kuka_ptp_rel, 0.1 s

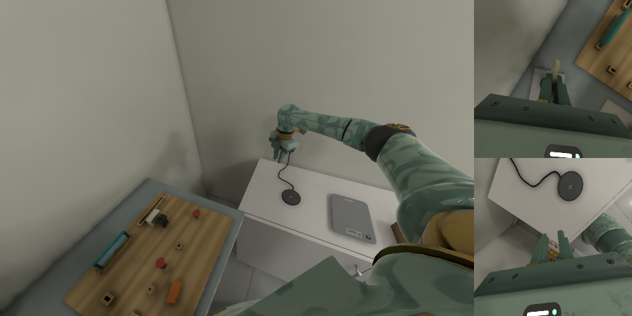R joints 74 55 -81 72 112 -98 132, 509 -421 1050, 1 0 -100, -100 -9 -1, 20. L joints 31 98 -62 101 111 -37 -19, 362 533 1034, 40 -14 -91, -42 -91 -5, 7. Torso joints 482. Base. Camera 103 -34 1527, 68 -31 -67, -41 -91 0

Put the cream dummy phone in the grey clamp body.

L: PTP_REL {A1 -0.10, A2 -0.24, A3 -0.11, A4 -0.23, A5 -0.13, A6 0.22, A7 -0.14}
L: GRIP(0.0)
